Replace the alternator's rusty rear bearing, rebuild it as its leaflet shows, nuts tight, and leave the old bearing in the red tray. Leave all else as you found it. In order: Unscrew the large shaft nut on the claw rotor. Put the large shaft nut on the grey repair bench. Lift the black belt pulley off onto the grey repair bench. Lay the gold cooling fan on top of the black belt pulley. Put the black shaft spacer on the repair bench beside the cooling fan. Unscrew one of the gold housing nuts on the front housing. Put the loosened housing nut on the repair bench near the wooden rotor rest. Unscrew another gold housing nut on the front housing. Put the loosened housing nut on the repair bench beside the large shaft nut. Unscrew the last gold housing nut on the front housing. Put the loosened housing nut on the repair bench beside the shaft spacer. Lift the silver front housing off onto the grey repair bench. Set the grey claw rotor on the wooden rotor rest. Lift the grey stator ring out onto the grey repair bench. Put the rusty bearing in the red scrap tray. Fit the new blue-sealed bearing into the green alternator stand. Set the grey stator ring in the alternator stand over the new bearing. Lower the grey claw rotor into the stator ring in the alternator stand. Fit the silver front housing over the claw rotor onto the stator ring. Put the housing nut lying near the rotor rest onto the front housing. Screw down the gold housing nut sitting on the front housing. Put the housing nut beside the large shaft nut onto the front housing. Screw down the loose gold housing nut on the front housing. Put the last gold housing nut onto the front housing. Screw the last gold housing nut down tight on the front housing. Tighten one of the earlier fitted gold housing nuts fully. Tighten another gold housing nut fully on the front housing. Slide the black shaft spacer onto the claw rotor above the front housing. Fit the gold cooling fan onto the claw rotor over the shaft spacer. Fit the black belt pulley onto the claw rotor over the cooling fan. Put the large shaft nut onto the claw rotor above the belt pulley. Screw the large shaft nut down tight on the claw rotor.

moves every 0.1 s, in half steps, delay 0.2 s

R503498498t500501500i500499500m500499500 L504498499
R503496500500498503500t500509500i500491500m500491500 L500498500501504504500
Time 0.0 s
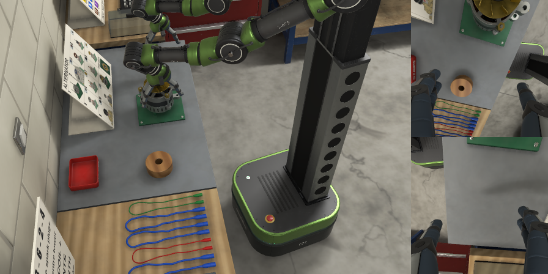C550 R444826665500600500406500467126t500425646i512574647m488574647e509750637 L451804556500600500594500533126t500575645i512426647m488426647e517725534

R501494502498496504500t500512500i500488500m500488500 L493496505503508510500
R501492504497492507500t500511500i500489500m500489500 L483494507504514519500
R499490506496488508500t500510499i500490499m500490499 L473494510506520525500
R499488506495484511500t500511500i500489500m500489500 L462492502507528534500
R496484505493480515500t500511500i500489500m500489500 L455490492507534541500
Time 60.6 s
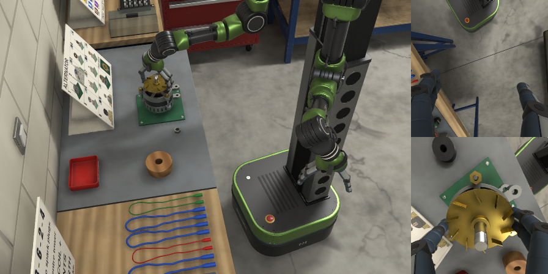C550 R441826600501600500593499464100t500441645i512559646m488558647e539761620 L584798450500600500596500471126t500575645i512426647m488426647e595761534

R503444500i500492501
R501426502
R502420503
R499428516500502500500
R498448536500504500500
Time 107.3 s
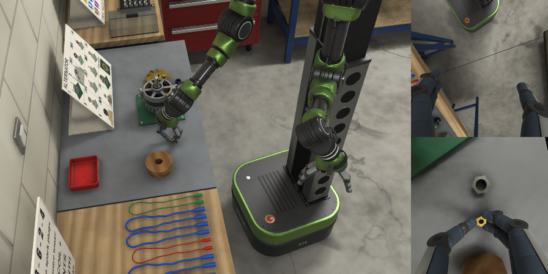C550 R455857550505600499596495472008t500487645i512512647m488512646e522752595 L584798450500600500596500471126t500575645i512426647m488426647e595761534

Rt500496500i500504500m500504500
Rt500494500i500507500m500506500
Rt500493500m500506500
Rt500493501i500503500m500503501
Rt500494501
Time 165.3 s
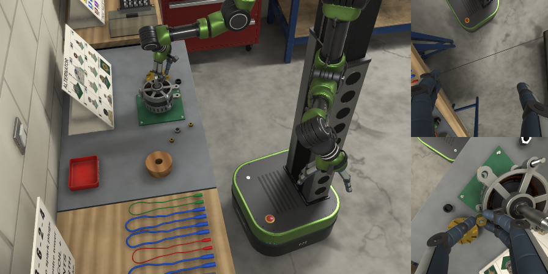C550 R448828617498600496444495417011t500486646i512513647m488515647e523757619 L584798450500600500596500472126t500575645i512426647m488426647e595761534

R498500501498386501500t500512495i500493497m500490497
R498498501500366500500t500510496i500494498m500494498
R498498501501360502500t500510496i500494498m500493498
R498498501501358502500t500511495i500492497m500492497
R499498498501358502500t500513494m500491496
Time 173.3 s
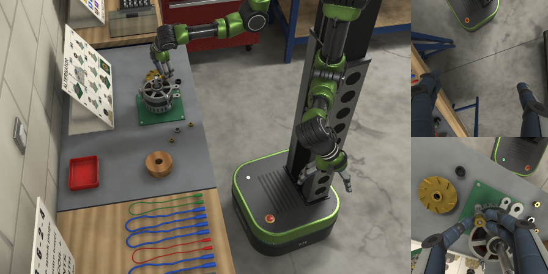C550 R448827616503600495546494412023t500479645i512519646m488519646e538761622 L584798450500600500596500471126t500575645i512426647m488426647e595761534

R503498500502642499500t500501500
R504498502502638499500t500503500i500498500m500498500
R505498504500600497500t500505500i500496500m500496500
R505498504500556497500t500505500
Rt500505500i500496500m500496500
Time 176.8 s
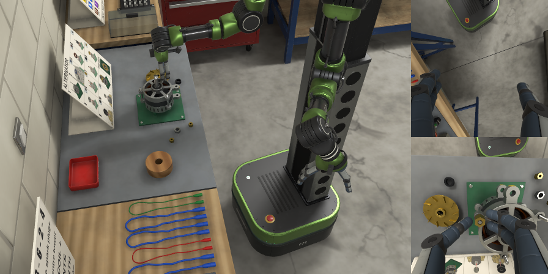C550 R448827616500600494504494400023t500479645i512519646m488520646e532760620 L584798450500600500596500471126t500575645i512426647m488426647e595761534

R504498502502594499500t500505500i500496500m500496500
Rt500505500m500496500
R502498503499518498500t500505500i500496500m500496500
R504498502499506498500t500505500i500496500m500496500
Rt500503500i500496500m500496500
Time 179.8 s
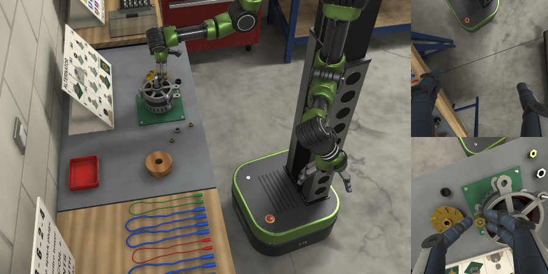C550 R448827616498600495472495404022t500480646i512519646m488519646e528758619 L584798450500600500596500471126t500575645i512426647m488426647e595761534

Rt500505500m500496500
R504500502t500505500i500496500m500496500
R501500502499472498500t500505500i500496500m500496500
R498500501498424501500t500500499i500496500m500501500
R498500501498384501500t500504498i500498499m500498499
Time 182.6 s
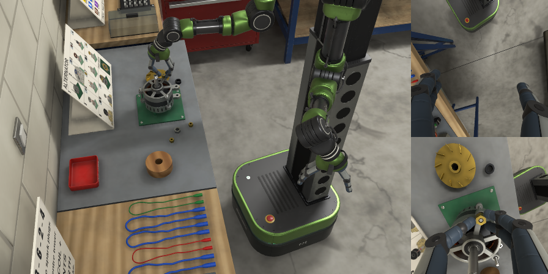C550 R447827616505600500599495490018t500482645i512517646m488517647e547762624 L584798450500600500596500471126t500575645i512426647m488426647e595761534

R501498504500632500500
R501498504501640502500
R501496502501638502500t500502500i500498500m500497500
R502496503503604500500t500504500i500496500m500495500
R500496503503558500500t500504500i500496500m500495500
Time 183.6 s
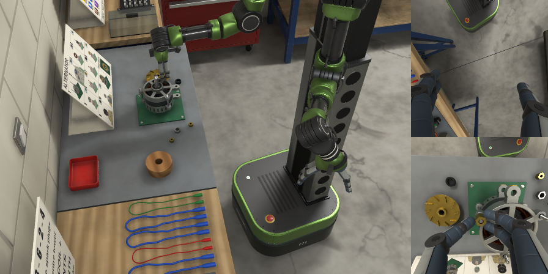C550 R447827617501600495524495403011t500485645i512515647m488513647e535760621 L584798450500600500596500471126t500575645i512426647m488426647e595761534

R500500500500436500500t500507497i500494498m500494497
R500500500500410500500t500511494i500489496m500490495
R500498500500398500500t500509496i500491497m500492497
R502498499498394501500t500509496m500492497
R500496497498392501500t500510496m500492497
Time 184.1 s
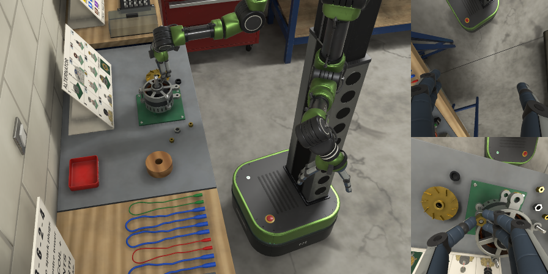C550 R447827616504600496557495418007t500488644i512512646m488511646e540761622 L584798450500600500596500471126t500575645i512426647m488426647e595761534

R500498497500392503500
R500496497500396503500t500509496i500494498m500493497
R502496499500422503500t500504499i500498499m500497499
R500496500500460503500t500499500i500501500m500501500
R503498500500518503500t500498500i500502500m500502500
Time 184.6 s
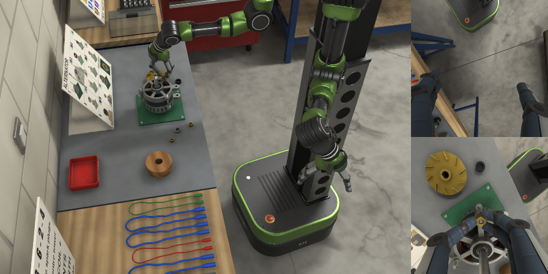C550 R447827616506600499598494481006t500488644i512512646m488510646e547762624 L584798450500600500596500471126t500575645i512426647m488426647e595761534

R504500502500570500500t500497500i500503500m500503500
R504500502500608500500t500496500i500504500m500504500
R502498503500628500500t500495500i500505500m500507500
R502498503501638502500t500494500m500505500
R502498503501642502500t500497500
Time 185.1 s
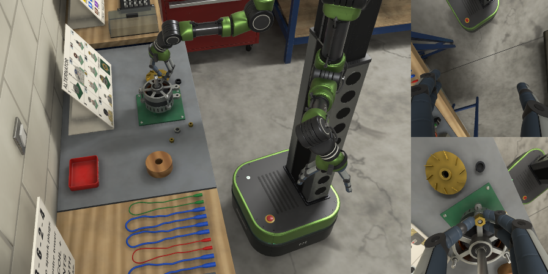C550 R447827616505600497588494452015t500483645i512516646m488515646e544762623 L584798450500600500596500471126t500575645i512426647m488426647e595761534

R502498503501644502500
R501498502503642500500m500501500
R503498500502642499500
R503496500502642499500t500499500m500500501
R504496502502614499500t500503500i500496500m500496500
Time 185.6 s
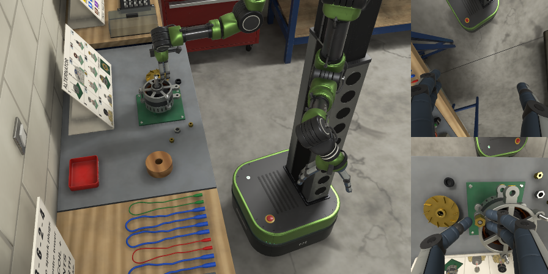C550 R448827616500600494503495400023t500479645i512519646m488519646e531759620 L584798450500600500596500471126t500575645i512426647m488426647e595761534

R503496505500570497500m500495500
R503498505m500494500
R504500502499508498500t500503501i500496501m500495500
R503500500500472500500t500503501i500496501m500495500
R500500500500426500500t500504500i500496500m500500499
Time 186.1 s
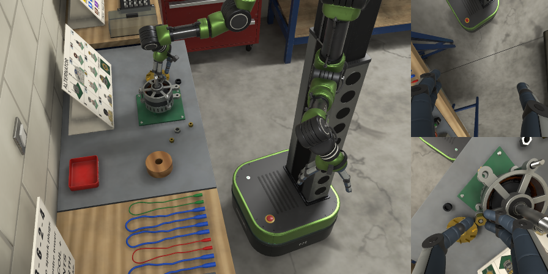C550 R448827617497600496445495417016t500482645i512515646m488514647e524757619 L584798450500600500596500471126t500575645i512426647m488426647e595761534

R498500501500388500500t500505500i500499500
R498498501500370500500t500503499i500497499m500497499
R498498501501364502500t500507497i500493497m500493498
R498498501501364502500t500511495i500488495m500489497
R498498501501364502500t500512495
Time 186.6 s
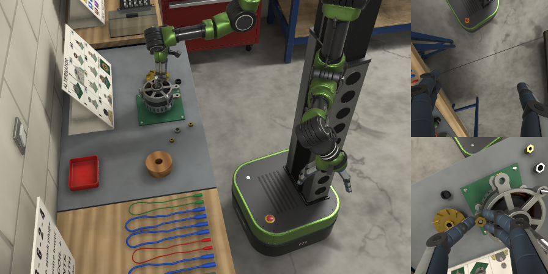C550 R447827616501600494504494400010t500486646i512513647m488512646e533760620 L584798450500600500596500471126t500575645i512426647m488426647e595761534

R500498500500364503500
R502498499500364503500i500488496m500494498
R506498501500366503500i500486495m500497499
R504496502500390503500i500484494m500499500
R502492503500432503500
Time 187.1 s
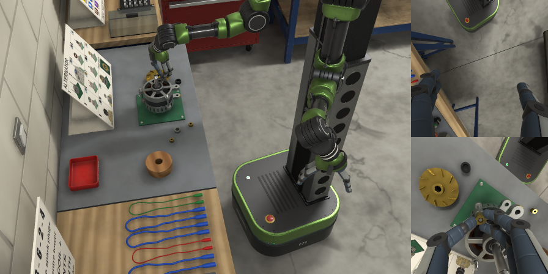C550 R446827615505600497586494450005t500487645i512515647m488505645e545762623 L584798449500600500596500472126t500575645i512426647m488426647e595761534

hold
R502492503
hold
Ri500487494
Rt500509496i500488495m500498499
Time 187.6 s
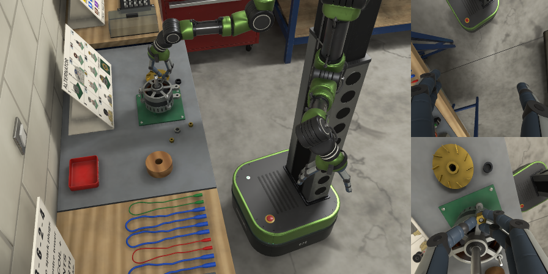C550 R446827616505600500599495487005t500488644i512513647m488506645e547762624 L584798450500600500596500471126t500575645i512426647m488426647e595761534

hold
Ri500487494
R504494502
R504486502
R504474502
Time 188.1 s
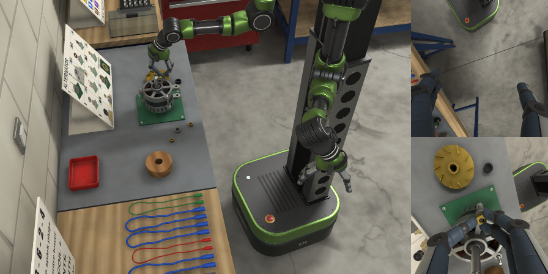C550 R446826616504600500599496487005t500488644i512513647m488506645e547762624 L584798450500600500596500471126t500575645i512426647m488426647e595761534

R503466505
R507468517499506498500
R510480532499512498500
R517500554500522500500t500505498i500490496m500501500
R522518575500530500500
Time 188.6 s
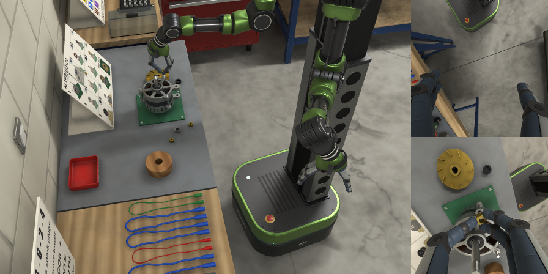C550 R447821617505600499599495486005t500488644i512513647m488506645e548762624 L584798450500600500596500471126t500575645i512426647m488426647e595761534

R526538592500538500500i500489496
R531556603500542500500i500488495
R531570606500542500500
R531580603502540499500t500507498i500487495m500499500
R528588595502538499500t500508497i500486494
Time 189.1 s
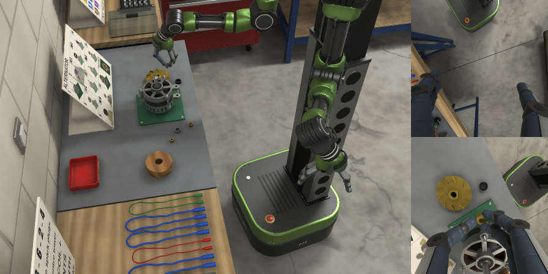C550 R452827635505600497592495462005t500488644i512513647m488507645e551762625 L584798450500600500596500471126t500575645i512426647m488426647e595761534

R526594585503534500500t500509496i500485493m500498499
R519594565501526502500i500486494
R515588546501518502500i500487495
R509572526
R506556513
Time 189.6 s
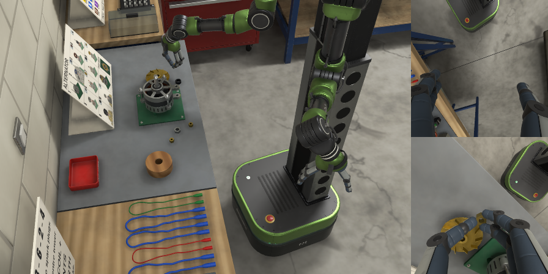C550 R456847653504600497580495441005t500488644i512513647m488506645e547762626 L584798450500600500596500471126t500575645i512426647m488426647e595761534

R502536503
R503524500t500505498i500491496m500499500
Rt500502500i500497499m500499500
R503504500500502500500t500499500i500501500m500501500
Rt500498500i500502500m500502500
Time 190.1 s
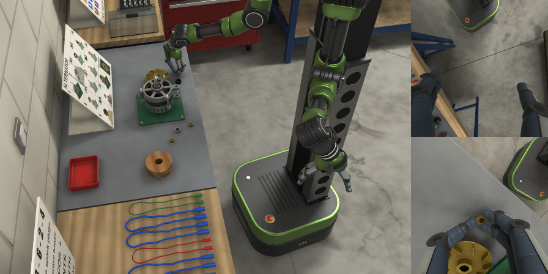C550 R457857655504600497579495438005t500488644i512514647m488506645e544762627 L584798450500600500596500471126t500575645i512426647m488426647e595761534

Rt500497500i500503500m500504500
Rt500496500i500503500m500506501
Rt500494500i500504499m500512501
Ri500503499m500510501
Rt500496501i500501499m500507501
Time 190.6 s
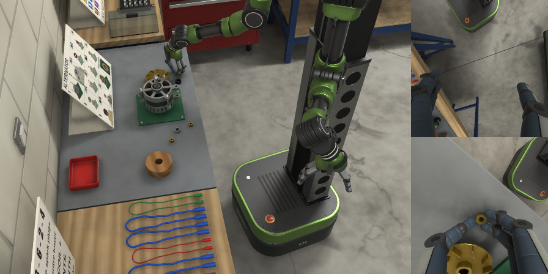C550 R457857655504600497578495438014t500483645i512518647m488510645e544762627 L584798450500600500596500471126t500575645i512426647m488426647e595761534

hold
Rt500498501
R502500499
hold
Rt500498500
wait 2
R502488499t500487500i500509500m500510500
R502474499t500477500i500517500m500518500
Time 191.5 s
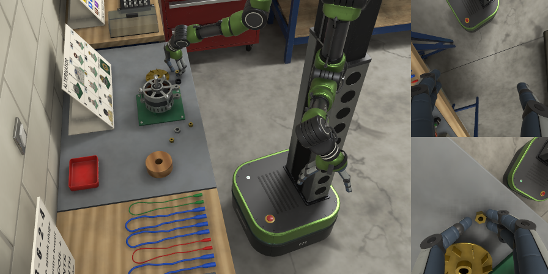C550 R457857655504600497578495438024t500478645i512520646m488519646e544762627 L584798450500600500596500471126t500575645i512426647m488426647e595761534

R499450496t500483500
R499430488500502500500t500493500
R494412470500504500500t500501500
R488402452501506502500
R483400434501508502500
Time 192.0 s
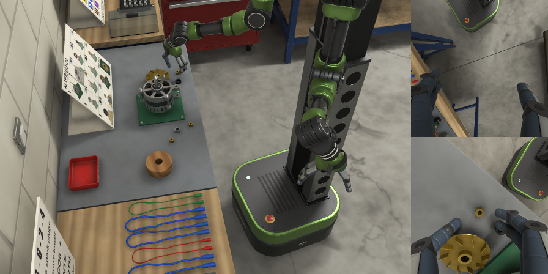C550 R457849653504600497578495437059t500460645i512536646m488536646e548762626 L584798450500600500596500471126t500575645i512426647m488426647e595761534

R476404421500508500500t500501500
R475410412500510500500
R473416406500510500500
R472420402500512500500
R472426398500512500500
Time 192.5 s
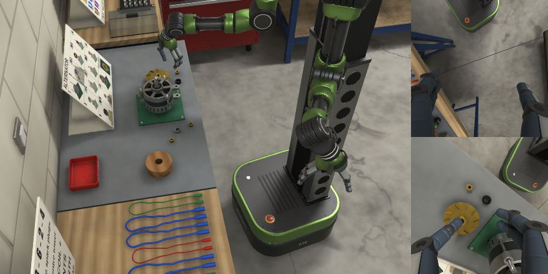C550 R452829638503600498574496433058t500462645i512537646m488537646e549762625 L584798450500600500596500471126t500575645i512426647m488426647e595761534

R469430394498512501500
R471436393498512501500
R470444396500512500500
R473454399500512500500
R475468412500510500500
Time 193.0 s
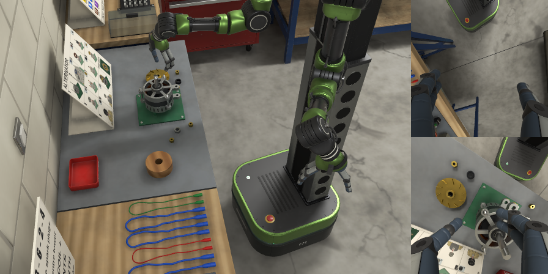C550 R446814616502600498568497426058t500462645i512537646m488537646e540761622 L584798450500600500596500471126t500575645i512426647m488426647e595761534

R482486429500508500500
R489510456
R495532479
R500558493
R500574500
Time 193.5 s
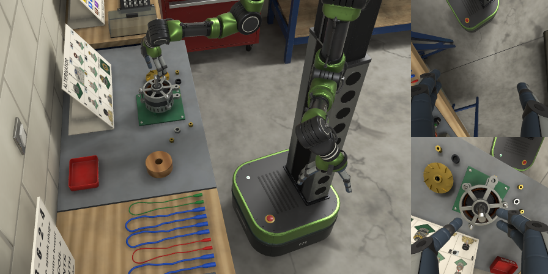C550 R441810600502600499563498422058t500462645i512537646m488537646e532760617 L584798450500600500596500471126t500575645i512426647m488426647e595761534

R501576502
R501566502
R503550500
R503534500t500504500i500496500m500496500
R503518500t500505500i500495500m500495500
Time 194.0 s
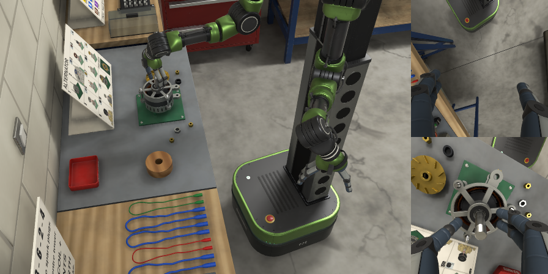C550 R441824600502600498563497422058t500462645i512537646m488537646e531759617 L584798450500600500596500471126t500575645i512426647m488426647e595761534

Rt500505500i500495500
Rt500505500i500495500m500495500
R501500502500502500500t500505500i500495500m500496500
Rt500501500i500495500m500495500
Rt500499500i500499500m500496500
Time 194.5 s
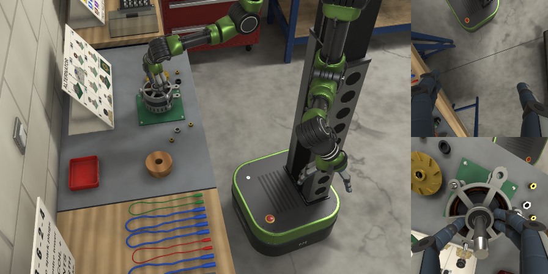C550 R441828600502600498563498422047t500467645i512531646m488531646e531759617 L584798450500600500596500471126t500575645i512426647m488426647e595761534

Rt500503500i500498500m500498500
Rt500512497i500492498m500494498
Rt500519495i500487497m500488497
Rt500521494i500485496m500486497
Ri500484496
Rm500485496
R503492500
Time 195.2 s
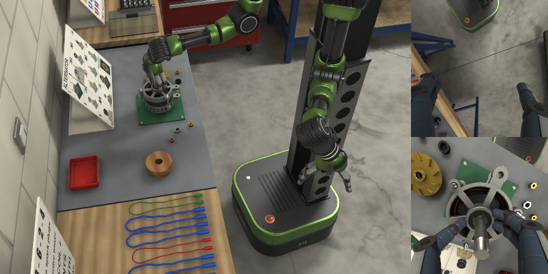C550 R441828600502600498562497422041t500470645i512529646m488528646e531759616 L584798450500600500596500471126t500575645i512426647m488426647e595761534

R503482500
R501462502
R501436502
R503414500
R503392500
R503390500
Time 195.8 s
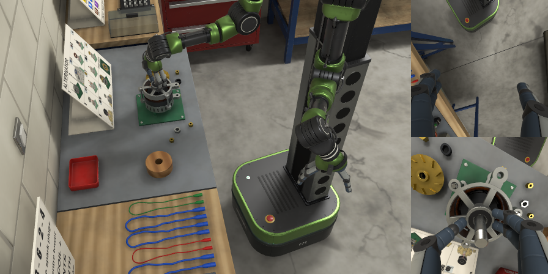C550 R441821600502600498562497422041t500470645i512529646m488528646e532759617 L584798450500600500596500471126t500575645i512426647m488426647e595761534

R501400502
R497422507500498500500
R491442519
R483458539500500500500
R472470564
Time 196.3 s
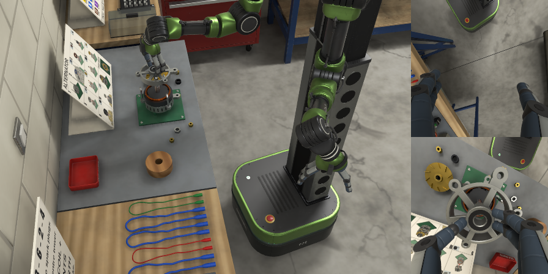C550 R441802600501600498563498422041t500470645i512529646m488528646e531759617 L584798450500600500596500471126t500575645i512426647m488426647e595761534

R461478587
R452486605
R447492616
R445496620
R445498620
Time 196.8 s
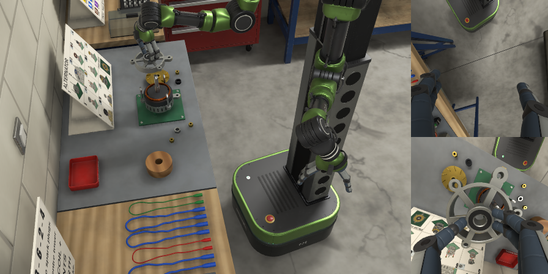C550 R433797616502600498562497422041t500470645i512529647m488528646e525758620 L584798450500600500596500471126t500575645i512426647m488426647e595761534

R445500620
R445502620
R445504620501502502500
R447510619
R448514617
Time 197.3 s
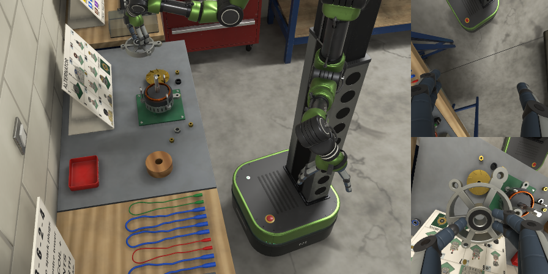C550 R420798641502600498562497422041t500470645i512529647m488528646e515754627 L584798450500600500596500471126t500575645i512426647m488426647e595761534

R453518610
R458520596
R468522572
R480522548
R490518524
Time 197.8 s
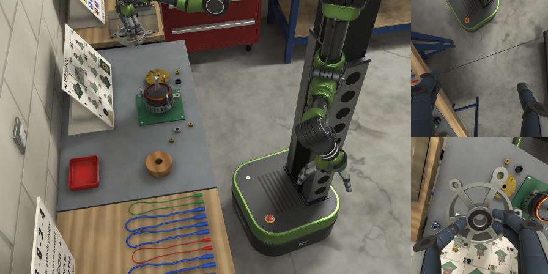C550 R409802665502600498562497421041t500470645i512529647m488528646e503747636 L584798450500600500596500471126t500575645i512426647m488426647e595761534

R498508511
R501500502
hold
hold
hold
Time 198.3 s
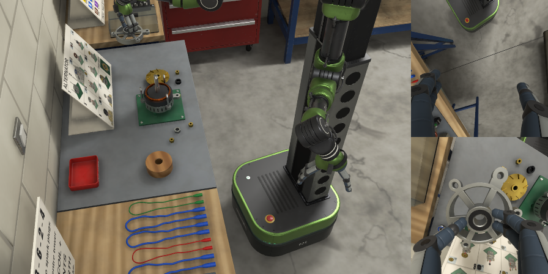C550 R407806670501600498562498421041t500470645i512529647m488528646e502746637 L584798450500600500596500471126t500575645i512426647m488426647e595761534

hold
hold
R503494498
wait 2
R503498498 L504504499
R502506499e496510501 L504512499e499512498
R502520499e496524501 L503526500e500526497
R502536499e496540501 L502540499e500542497
R503548498e497548500 L502554499e499550498
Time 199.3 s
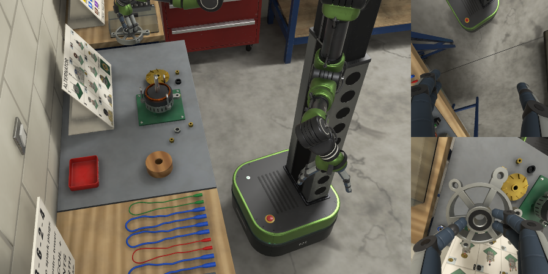C550 R407808669501600498562498421041t500470645i512529647m488528646e501747637 L584799450500600500596500472126t500575645i512426647m488426647e595763534

R503558498e497550500 L503564498e500552500
R504556499e497550500 L503562498e500552500
R503552500e497550500 L504556499e500552500
R503546500e497550500 L503552500e499552498
R503546500e497550500 L503552500e499552498
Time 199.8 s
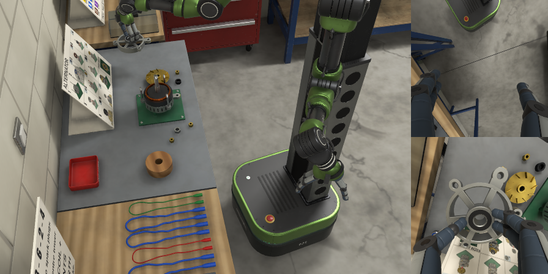C550 R407820669502600498562498421041t500470645i512529647m488528646e501758637 L584812450500600500596500471126t500575645i512426647m488426647e595774534

R502544499e497550500 L502548499e500552497
R502544499e497550500 L502550499e500552497
R502546499e497550500 L503552498e499552498
R502546499e497550500 L504552499e499552498
R503546498e497550500 L504552499e499552498
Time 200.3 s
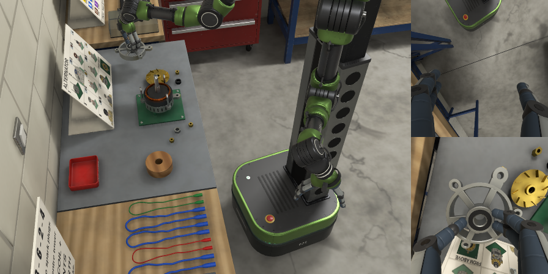C550 R407831669501600498562498421041t500470645i512529647m488528646e501769637 L584823450500600500596500471126t500575645i512426647m488426647e595785534

R504546499e497550500 L503550500e499552498
R504546499e498550501 L502550499e500552497
R503542500e498550501 L502548499e500552497
R502532499e497550500 L502538499e499552496
R502518499e497536500 L502524499e499538496
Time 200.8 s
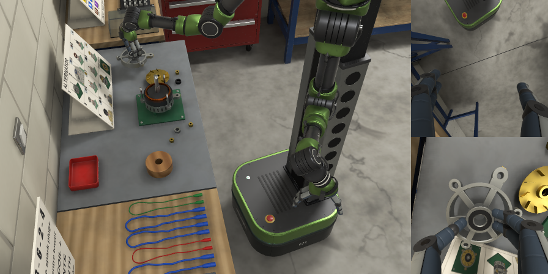C550 R407842669501600498562498421041t500470645i512529647m488528646e501780637 L584834450500600500596500472126t500575645i512426647m488426647e595796534

hold
hold
L504502499
hold
hold
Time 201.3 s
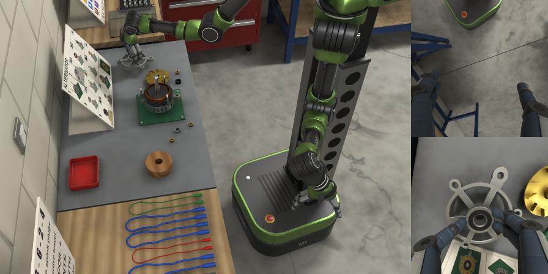C550 R407845669501600498562498421041t500470645i512529647m488528646e502785637 L584836450500600500596500471126t500575645i512426647m488426647e595800534

hold
R502484499
R502468499
R502446499
R504426499
R504402499
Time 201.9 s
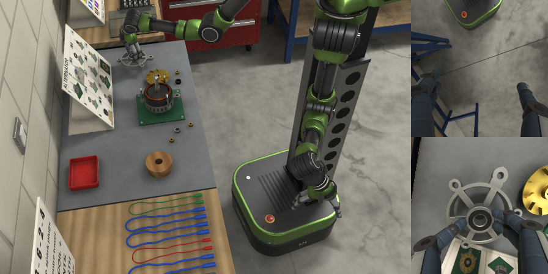C550 R407841669501600498562498421041t500470645i512529647m488528646e502785637 L584836450500600500596500471126t500575645i512426647m488426647e595800534

R503386500
R502376499
R502376499
R502386499
R503408498
